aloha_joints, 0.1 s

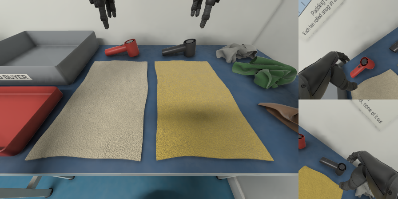R joints 144 22 -81 54 -105 80 -149, 783 -170 949, 14 0 -99, 99 2 14, 76, tips 15 1 124, 24 93 126, 6 93 125, -10 41 66, -21 39 60. L joints 144 18 -83 52 75 -79 34, 789 141 945, 14 0 -99, -99 0 -14, 76, tips 15 -1 124, 24 -93 125, 6 -92 125, -10 -40 66, -22 -39 59. Torso joints 20. Base. Head 0 20. Camera 334 0 1033, 66 0 -75, 0 -100 0
[2.518, 0.315, -1.450, 0.905, 1.305, -1.384, 0.597, 0.80, 0.015, -0.001, 0.124, 0.024, -0.093, 0.125, 0.006, -0.092, 0.125, -0.010, -0.040, 0.066, -0.022, -0.039, 0.059, 2.513, 0.387, -1.420, 0.945, -1.827, 1.392, -2.604, 0.80, 0.015, 0.001, 0.124, 0.024, 0.093, 0.126, 0.006, 0.093, 0.125, -0.010, 0.041, 0.066, -0.021, 0.039, 0.060, 0.020, 0.000, 0.000, 0.000, 0.001, 0.348]

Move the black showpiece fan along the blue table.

[2.486, 0.264, -1.452, 0.816, 1.277, -1.321, 0.567, 0.80, 0.015, -0.001, 0.124, 0.024, -0.092, 0.125, 0.006, -0.092, 0.125, -0.010, -0.040, 0.067, -0.021, -0.039, 0.059, 2.481, 0.319, -1.429, 0.829, -1.849, 1.316, -2.643, 0.80, 0.015, 0.001, 0.124, 0.024, 0.093, 0.126, 0.006, 0.092, 0.125, -0.010, 0.041, 0.065, -0.021, 0.039, 0.059, 0.020, 0.000, 0.000, 0.000, 0.000, 0.348]
